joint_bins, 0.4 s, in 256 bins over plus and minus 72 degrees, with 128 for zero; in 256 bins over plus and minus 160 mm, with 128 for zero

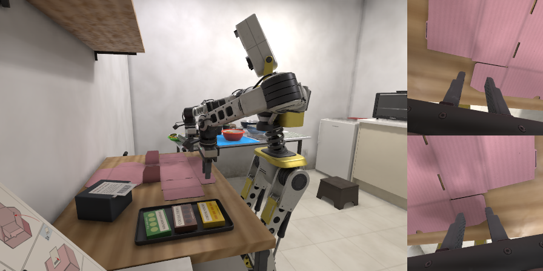R joints 68 58 -79 117 79 -81 59, 380 -200 902, 0 13 -99, -1 -99 -13, 35. L joints 99 48 -117 116 90 -62 65, 386 162 901, 0 -13 -99, -1 -99 13, 35. Torso joints 434. Base. Camera 574 879 1202, -24 -95 -20, -97 24 0

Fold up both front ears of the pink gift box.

126 130 127 129 126 130 128 82 127 129 127 130 125 129 129 81 128 128 128 128
